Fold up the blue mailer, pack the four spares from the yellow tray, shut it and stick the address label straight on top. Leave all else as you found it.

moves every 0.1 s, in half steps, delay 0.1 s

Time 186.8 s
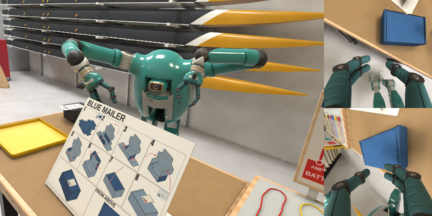C517 R446567474567572480441567545031t500473645i512521647m488521646e379517556 L538561492481593468403488523035t500526645i512475647m488475647e622506528

R450500541570572463500t500505500 L540484499499496481500
R450500541570570461500
R450500541568568460500t500505499i500497499m500497499e475490563
R451502539569566458500t500501500i500501500m500501500
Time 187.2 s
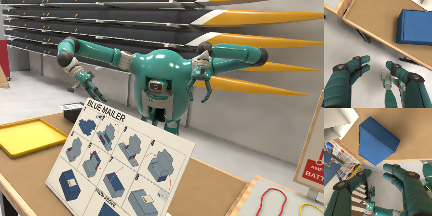C517 R435567484575562476497540592025t500477645i512520647m488520646e373517570 L546558492493594467402500521035t500526645i512475647m488475647e623506529

R451502539572564457500
R452506542573556453500 L500500500
R452508540574550449500
R452512540575544445500
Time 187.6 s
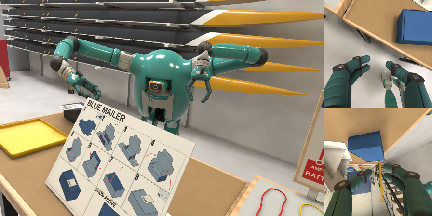C517 R426567491581550469541490591024t500478645i512520646m488520646e370517580 L546558492493594467402500521035t500526645i512475647m488475647e623506529

R451516539577540440500
R451516537575538437500
R452518540573538437500
R454516541573536437500
